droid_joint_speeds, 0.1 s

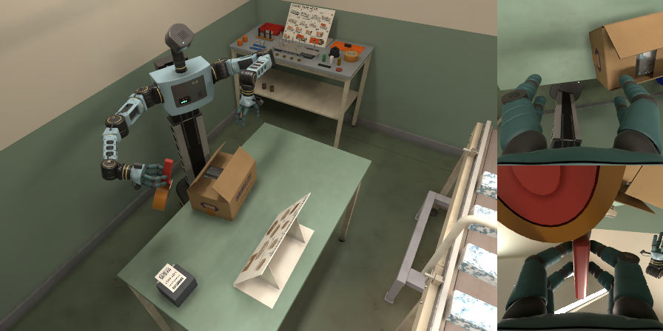R joints 97 53 -97 38 -12 72 0, 667 -366 369, 54 80 -25, -84 53 -12, 15, tips 18 -14 130, 19 17 130, -19 17 130, -19 -14 130. L joints 115 49 -95 103 -71 89 -14, 471 158 316, 10 -15 -98, 34 -92 17, 109, tips 19 63 131, 19 -63 131, -19 -63 131, -19 63 131. Torso joints 752. Base. Camera 1640 -493 1338, -61 33 -72, 53 85 -6

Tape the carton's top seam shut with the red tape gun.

[-0.10, 0.00, -0.08, 0.28, 0.63, -0.74, 0.03, 1.00, 0.000, 0.000, 0.000, 0.000, 0.000, 0.000, 0.000, 0.000, 0.000, 0.000, 0.000, 0.000, 0.00, -0.18, -0.03, -0.15, 0.06, -0.11, 0.75, 0.02, 0.000, 0.000, 0.000, 0.000, 0.000, 0.000, 0.000, 0.000, 0.000, 0.000, 0.000, 0.000, 0.000, 0.000, 0.000, 0.00]
